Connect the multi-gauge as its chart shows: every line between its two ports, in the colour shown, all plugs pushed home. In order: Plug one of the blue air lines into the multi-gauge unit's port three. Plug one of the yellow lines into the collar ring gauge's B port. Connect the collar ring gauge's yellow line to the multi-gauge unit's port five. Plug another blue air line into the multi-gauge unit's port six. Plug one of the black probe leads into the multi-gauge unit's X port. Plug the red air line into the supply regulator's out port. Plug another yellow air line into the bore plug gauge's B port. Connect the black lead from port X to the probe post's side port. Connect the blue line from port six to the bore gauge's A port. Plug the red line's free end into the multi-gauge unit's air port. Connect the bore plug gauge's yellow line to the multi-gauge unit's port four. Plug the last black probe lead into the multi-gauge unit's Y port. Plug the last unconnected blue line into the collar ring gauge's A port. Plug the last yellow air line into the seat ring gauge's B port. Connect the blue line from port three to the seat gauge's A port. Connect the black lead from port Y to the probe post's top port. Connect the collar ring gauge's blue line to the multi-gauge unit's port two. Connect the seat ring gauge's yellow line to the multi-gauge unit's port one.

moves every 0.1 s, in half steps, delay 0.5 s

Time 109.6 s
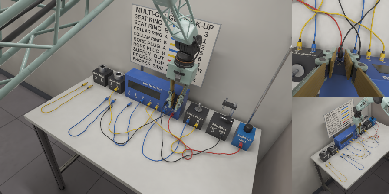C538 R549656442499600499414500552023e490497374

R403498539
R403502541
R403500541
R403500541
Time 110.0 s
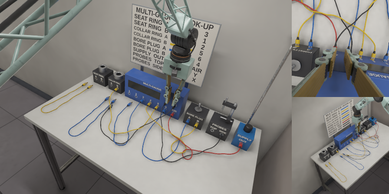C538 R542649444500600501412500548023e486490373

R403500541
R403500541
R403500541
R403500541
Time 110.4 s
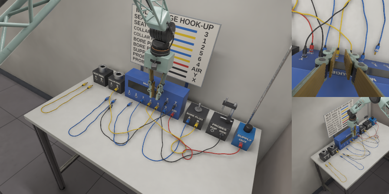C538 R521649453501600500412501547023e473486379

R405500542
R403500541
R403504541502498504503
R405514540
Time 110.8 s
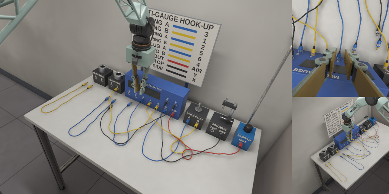C538 R499649462502600499412502547023e460484385

R413530537
R426552532
R441560524
R460550516
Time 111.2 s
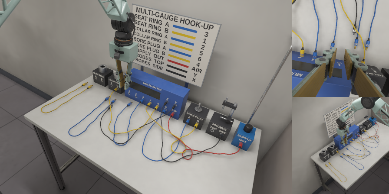C538 R478649472501600499412501547023e447484391

R479532508
R492514503
hold
R500500500
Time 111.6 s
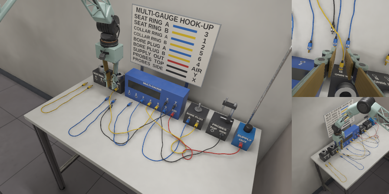C538 R460657479501600499411501546026e436489398

hold
R498506496
R492518485
R487534476
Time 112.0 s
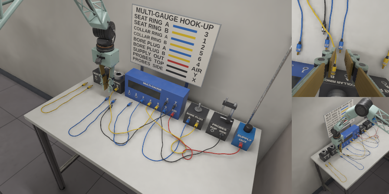C538 R456663481500600500411500546026e434494402

R488548479
R492552485
R497548494
R498536498
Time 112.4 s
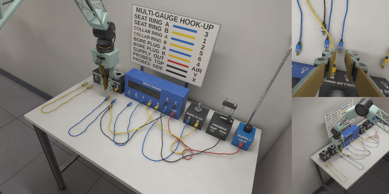C538 R455664480500600500411500546026e434494402

R500526498
R500514500
hold
hold
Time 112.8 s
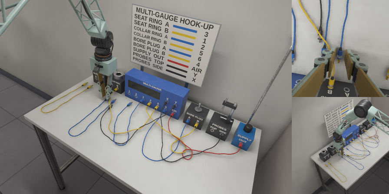C538 R453674476500600500411500546026e434497404

hold
R500506500500500500474
hold
hold
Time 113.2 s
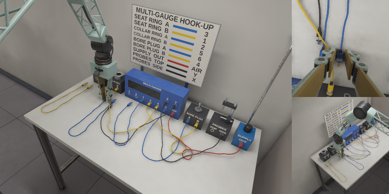C538 R453678476500600500411500546026e434501406

hold
hold
hold
hold
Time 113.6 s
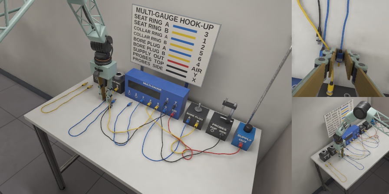C538 R453679476501600500411500547019e434501406

hold
R499480506500502500500
R498458516500504500500
R494436536498506500500
R492436555498506500500
R491468563498506500500
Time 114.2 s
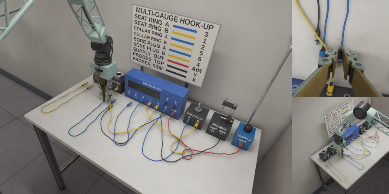C538 R453679476500600500411500546013e434501406

R493506562
R501534546502502500500
R505534527504502500500
R505520511
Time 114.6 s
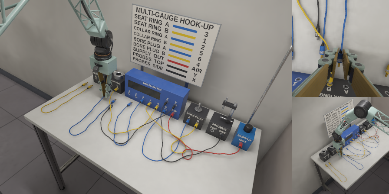C538 R453671480500600501413500549013e433497404

R502508502
hold
hold
R502502502
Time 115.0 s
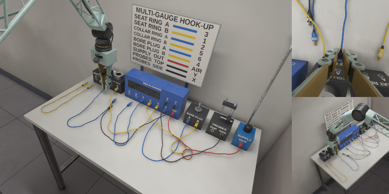C538 R451669492500600498414501552013e431505409

R505500507
R509500511
R508500515
R508502515
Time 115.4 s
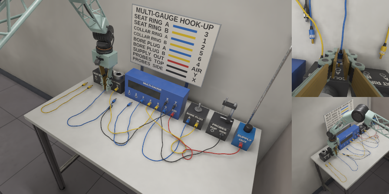C538 R452672494500600500415500552013e431507409

R508500515
R512502517
R512502519
R512502521
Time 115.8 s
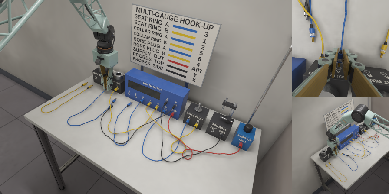C538 R453672495500600500415500552013e432508410

R513502524
R507502511
R502500504
R502500502
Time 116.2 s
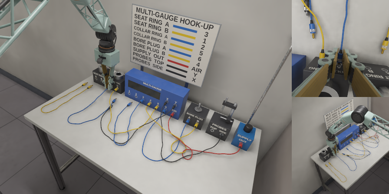C538 R454672498500600499415500552013e433511411

hold
hold
R500500500
hold
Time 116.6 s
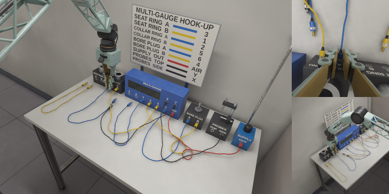C538 R455672499499600498415500552013e433513412

hold
hold
R500500500500500500510
R500500500500500500509
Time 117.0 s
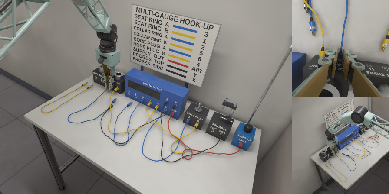C538 R455672499499600499415500552013e433512411

hold
hold
R500494500
R498476498500504500500
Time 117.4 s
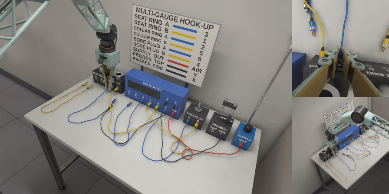C538 R455672499500600500415500552013e433512411

R486462498500506500504
R459458505500506500500
R434468517500504500500
R416484527
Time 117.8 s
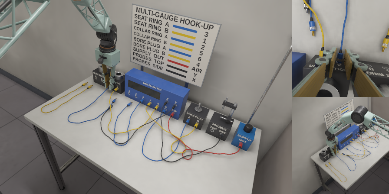C538 R455672499500600500415500552023e433512411

R412496532
R410502530498500500500
R421502525
R441500520
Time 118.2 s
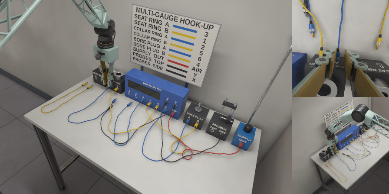C538 R451665499500600500417499555023e430506409

R464500512
R485500506
hold
hold
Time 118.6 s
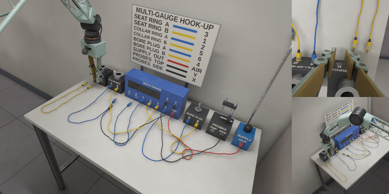C538 R432663505500600500417500556027e418507412

hold
R493514489
R486530478
R485546476
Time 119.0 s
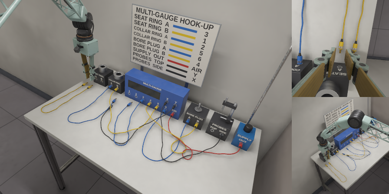C538 R424663508501600499417501556027e412509414

R488550483
R495550491
R498542496
R500528500
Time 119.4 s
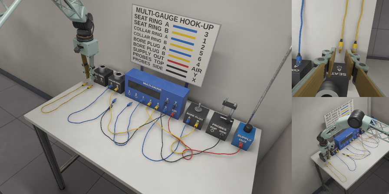C538 R423664508500600500417500556027e413509414

R500516502
R500506500
hold
hold
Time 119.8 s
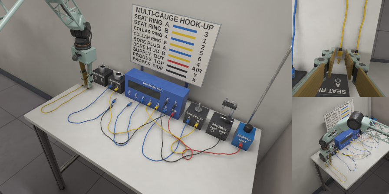C538 R420675504500600500417500556027e411513415

R500500500500500500474
hold
hold
hold
